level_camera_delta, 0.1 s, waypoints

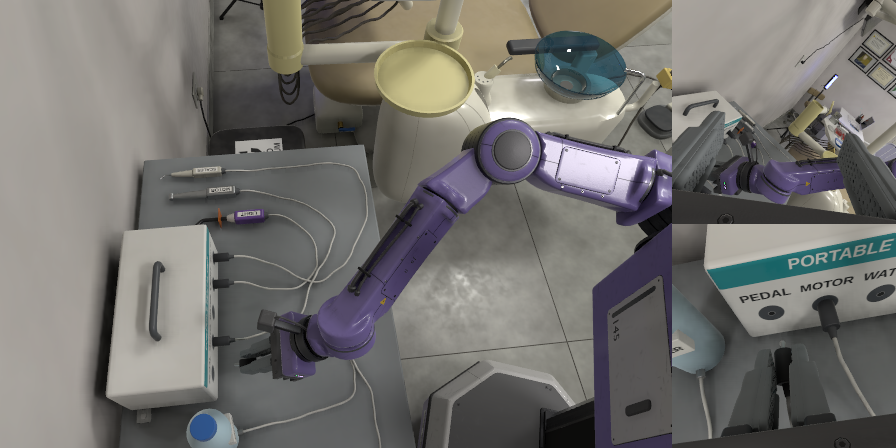R -121 859 216, -74 66 -8, -11 0 99, 15. L 16 522 9, -46 7 88, 78 -44 44, 94. Camera 931, 2 87 49, 100 -2 0

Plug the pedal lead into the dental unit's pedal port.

R475510490500499501485 L501500501500500500500
